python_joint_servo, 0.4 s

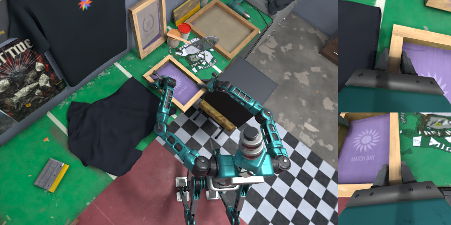R joints 83 4 -84 54 -98 38 -2, 662 108 30, 50 61 -62, 77 -64 -1, 36. L joints 70 40 -52 63 -149 82 57, 660 448 26, 46 45 -77, 70 -72 0, 34. Torso joints 9. Camera -128 555 1319, 39 -15 -91, -5 -99 14
right.servo_j([1.442, 0.074, -1.462, 0.942, -1.703, 0.671, -0.030])
right.gripper.move(0.036)
left.servo_j([1.215, 0.702, -0.907, 1.098, -2.602, 1.424, 0.994])
left.gripper.move(0.034)
torso.move(0.009)

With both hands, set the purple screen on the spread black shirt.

right.servo_j([1.487, 0.079, -1.434, 0.952, -1.664, 0.726, -0.063])
right.gripper.move(0.027)
left.servo_j([1.273, 0.703, -0.899, 1.104, -2.587, 1.478, 0.963])
left.gripper.move(0.000)
